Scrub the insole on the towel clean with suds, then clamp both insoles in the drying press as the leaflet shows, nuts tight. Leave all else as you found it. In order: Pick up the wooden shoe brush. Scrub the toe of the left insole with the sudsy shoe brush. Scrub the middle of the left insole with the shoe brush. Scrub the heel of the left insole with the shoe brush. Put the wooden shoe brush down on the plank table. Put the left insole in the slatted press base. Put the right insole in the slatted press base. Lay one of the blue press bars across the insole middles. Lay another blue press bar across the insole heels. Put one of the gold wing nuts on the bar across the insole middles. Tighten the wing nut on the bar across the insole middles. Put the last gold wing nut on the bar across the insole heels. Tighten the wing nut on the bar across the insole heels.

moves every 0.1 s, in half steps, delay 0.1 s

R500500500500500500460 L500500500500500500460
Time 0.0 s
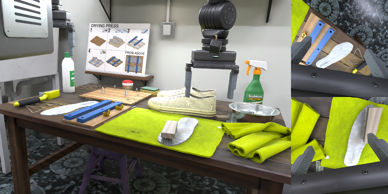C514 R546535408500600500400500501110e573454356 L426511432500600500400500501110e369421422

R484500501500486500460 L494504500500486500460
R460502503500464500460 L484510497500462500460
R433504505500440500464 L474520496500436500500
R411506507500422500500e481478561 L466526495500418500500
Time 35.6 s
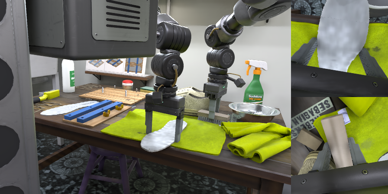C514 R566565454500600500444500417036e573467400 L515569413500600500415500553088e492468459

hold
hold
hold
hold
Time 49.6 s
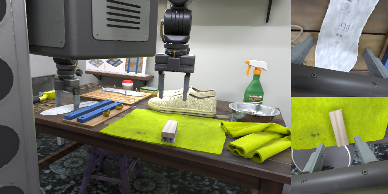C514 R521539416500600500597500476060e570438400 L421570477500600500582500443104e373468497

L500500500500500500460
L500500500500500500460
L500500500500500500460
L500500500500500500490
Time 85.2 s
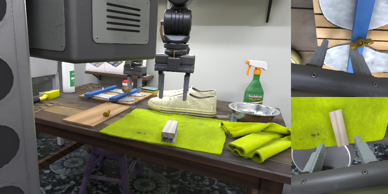C514 R521539416500600500597500476060e570438400 L487560530499600500418499557046e439470501

L481498462500490500500
L472498468500488500500
L463502483500488500500
L462500497498488500500
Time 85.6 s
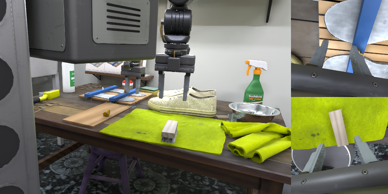C514 R521539416500600500597500476060e570438399 L484560522500600501414499550046e433467503

L467500514498490500500
L474500526498488500500
L483500539500488500500
L496500546500488502500
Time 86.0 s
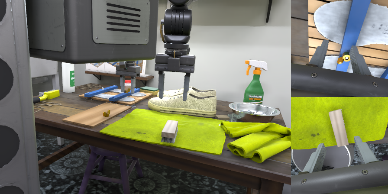C514 R521539416500600500597500476060e570438399 L479560525500600500410500543045e427468504

L515500545502490502500
L527498540502490500500
L536498527502490500500
L539500513500490500500
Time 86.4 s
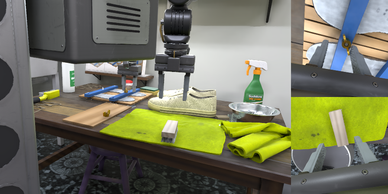C514 R521539416500600500597500476060e570438399 L481560534500600500407500536046e433469503

L538500495500490500500
L533500482500490498500
L523500468502488498500
L509500459500488500500
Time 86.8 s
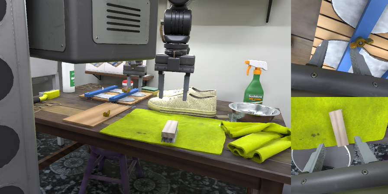C514 R521539416500600500597500476060e570438399 L488560532500600500404500530046e441470500

L493500457500490500500e469498512
L483500463500490500500e459494511
L470498474500488500500
L465498487498488500500
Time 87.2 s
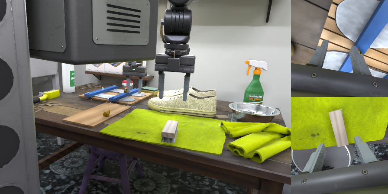C514 R521539416500600500597500476060e570438399 L487560525500600501403500522046e436470502

L463500505498488500500
L467502518500490500500
L473500532500490500500
L483500541500490500500
